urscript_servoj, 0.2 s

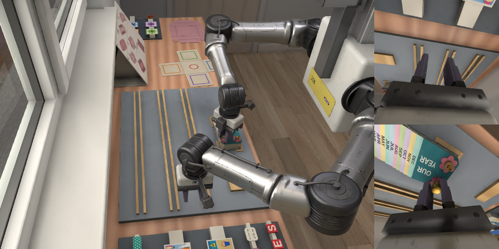R joints 90 11 -103 107 -93 78 -124, 409 41 79, 0 0 -100, -65 76 0, 19. L joints 91 52 -97 95 90 -83 -45, 553 318 115, 0 0 -100, 100 5 0, 35. Torso joints 308. Base. Camera 638 891 894, -8 -74 -66, -100 8 3
servoj([1.5795, 0.1979, -1.7908, 1.8757, -1.6302, 1.3631, -2.1704]) # right
rq_move(203) # right
servoj([1.5835, 0.9155, -1.6962, 1.6534, 1.5696, -1.4564, -0.7840]) # left
rq_move(161) # left
set_torso([0.308])
set_base([0.000, 0.000, 0.0000])

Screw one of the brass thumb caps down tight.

servoj([1.5690, 0.1999, -1.7797, 1.8747, -1.6353, 1.3749, -1.6496]) # right
rq_move(223) # right
set_base([0.000, 0.000, -0.0001])
